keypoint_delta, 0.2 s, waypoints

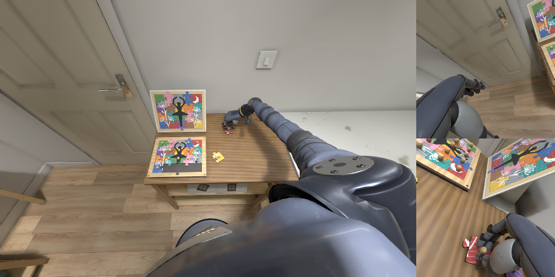R 129 675 571, 0 100 0, -97 -1 24, 8, tips 15 34 124, 24 56 126, 7 58 126, -10 40 66, -22 39 59. L -451 312 42, 0 100 0, 44 0 -90, 96, tips 15 12 123, 21 -106 124, 4 -106 125, -13 -107 122, -28 -104 102. Base. Head -26 54. Camera 697, 0 81 59, 100 0 0

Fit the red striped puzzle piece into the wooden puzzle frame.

R500497500496499501504499499t500503499i499501500m499498499r500500500l500500500 L500500500 B500500500
